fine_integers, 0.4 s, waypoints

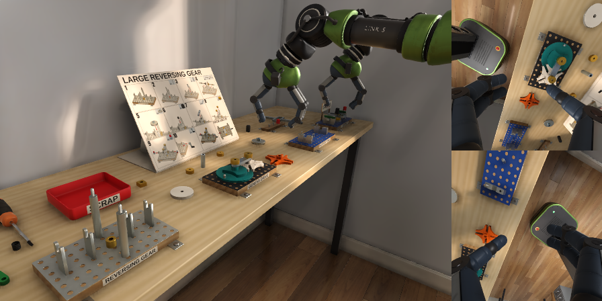R 449 -34 982, 1 0 -100, -71 -71 -1, 62, tips 0 -40 139, 12 39 140, -12 39 140. L 404 290 981, 0 0 -100, 87 50 0, 62, tips 0 40 139, 12 -39 140, -12 -39 140. Base. Camera -129 832 1177, 76 -55 -35, -58 -82 2
44910,-3362,98212,-28983,12012,-64,6169,0,-3990,13869,1151,3888,14043,-1152,3888,14043,40415,28963,98075,15738,27188,41,6166,0,4007,13917,1152,-3869,13993,-1152,-3869,13994,0,0,0

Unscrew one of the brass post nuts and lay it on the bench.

44741,-3671,98285,-29019,11940,-111,6177,0,-4017,13872,1152,3899,14033,-1152,3899,14033,40251,28639,98255,15714,27236,66,6202,0,4062,13919,1151,-3908,14055,-1151,-3908,14055,923,1662,274
